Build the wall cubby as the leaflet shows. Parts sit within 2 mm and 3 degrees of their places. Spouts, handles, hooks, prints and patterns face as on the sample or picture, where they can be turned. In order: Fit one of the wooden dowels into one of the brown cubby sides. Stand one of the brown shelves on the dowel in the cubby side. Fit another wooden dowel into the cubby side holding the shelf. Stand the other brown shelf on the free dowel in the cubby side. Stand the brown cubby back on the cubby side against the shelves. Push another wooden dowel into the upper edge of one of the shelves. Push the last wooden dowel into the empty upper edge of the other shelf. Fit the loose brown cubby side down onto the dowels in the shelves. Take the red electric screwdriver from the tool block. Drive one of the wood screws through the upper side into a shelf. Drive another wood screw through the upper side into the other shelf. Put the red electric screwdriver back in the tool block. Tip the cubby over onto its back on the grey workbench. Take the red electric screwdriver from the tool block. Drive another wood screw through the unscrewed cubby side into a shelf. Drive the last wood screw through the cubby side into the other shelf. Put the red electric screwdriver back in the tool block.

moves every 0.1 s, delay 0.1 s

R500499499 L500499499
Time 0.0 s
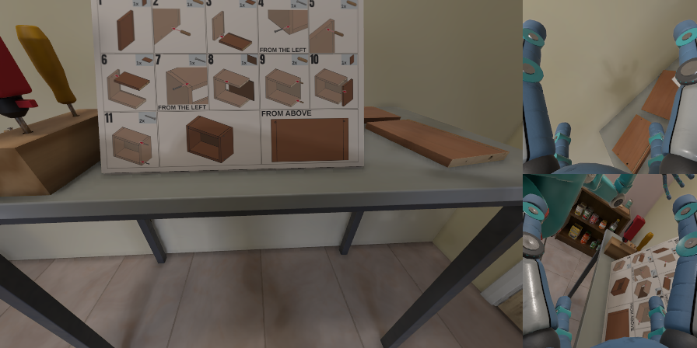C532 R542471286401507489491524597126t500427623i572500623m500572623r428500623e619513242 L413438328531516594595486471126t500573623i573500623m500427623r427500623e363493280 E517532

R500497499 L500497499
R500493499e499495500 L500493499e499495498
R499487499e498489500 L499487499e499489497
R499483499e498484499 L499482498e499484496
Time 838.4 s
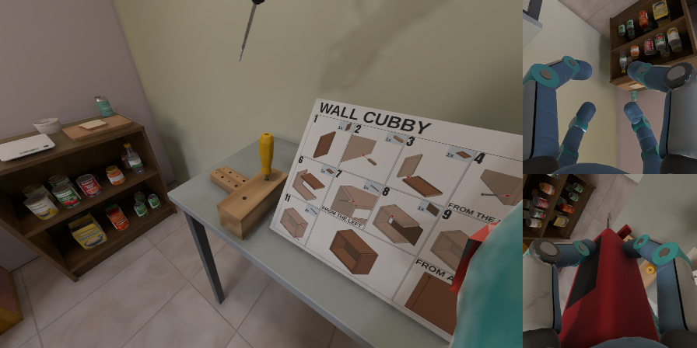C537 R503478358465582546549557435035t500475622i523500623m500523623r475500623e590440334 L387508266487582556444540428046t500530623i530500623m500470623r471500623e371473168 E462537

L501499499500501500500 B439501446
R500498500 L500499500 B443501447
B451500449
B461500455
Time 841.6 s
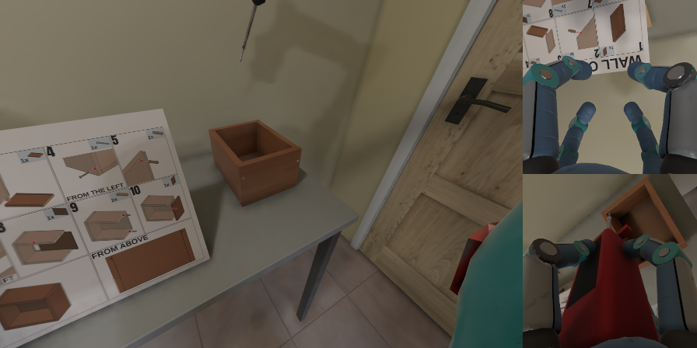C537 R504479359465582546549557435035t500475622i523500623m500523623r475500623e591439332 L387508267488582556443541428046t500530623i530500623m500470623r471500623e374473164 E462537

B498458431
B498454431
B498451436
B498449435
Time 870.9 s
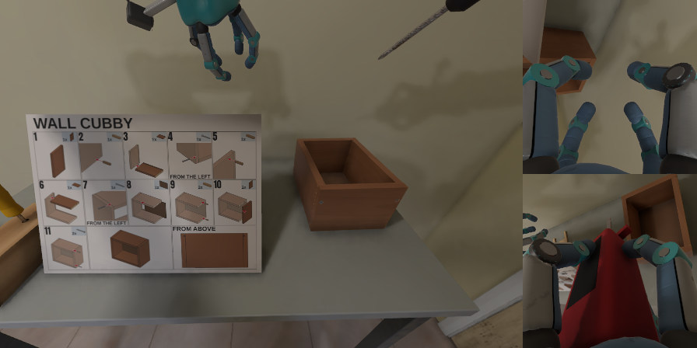C535 R558484313464564568529577443035t500475622i523500623m500523623r475500623e608412226 L487509346522582553407500538046t500530623i530500623m500470623r470500623e401473319 E522535

B492529586
B492532586
B492535588
B492538589
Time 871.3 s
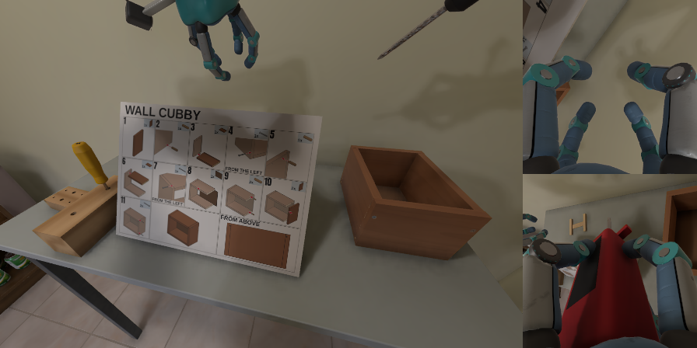C535 R558484313464564568529577443035t500475622i523500623m500523623r475500623e608412223 L487509346522582553407500538046t500530623i530500623m500470623r470500623e404473322 E522535

R499498500 B492541585
B492544582
R500498499 L500499500 B491547581
B491550588
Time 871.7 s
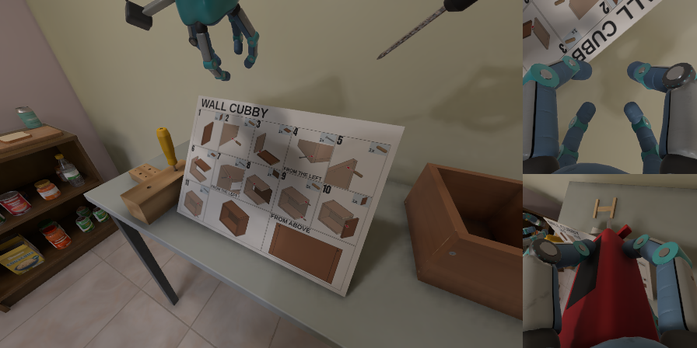C535 R558484313464564568529576443035t500475622i523500623m500523623r475500623e608412225 L487509346522582553407500538046t500530623i530500623m500470623r470500623e402473320 E522535

B492551604
B495554611
R498499501 L498499501 B498556612
L498499501500499500500 B502558606
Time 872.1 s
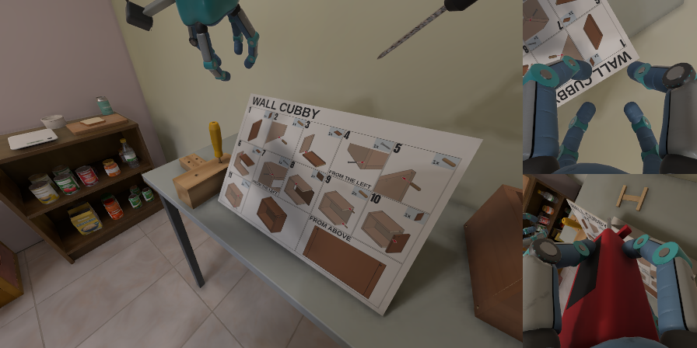C535 R558484313464564568529577443035t500475622i523500623m500523623r475500623e608412224 L487509346521582553407500538046t500530623i530500623m500470623r470500623e403473322 E522535

B505561574
R503499500 L503499500 B504564556
R504498497 B502566553
B502569550
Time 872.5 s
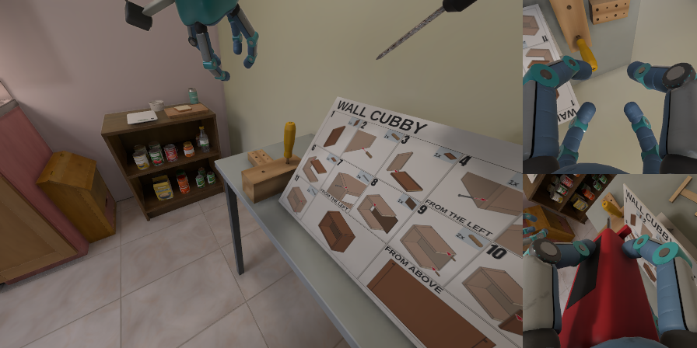C535 R558484313464564568529577443035t500475622i523500623m500523623r475500623e607412224 L487509346521582553407500537046t500530623i530500623m500470623r470500623e403473322 E522535

B501571549
L500500501500501500500 B500573549
B499575548
B500577543
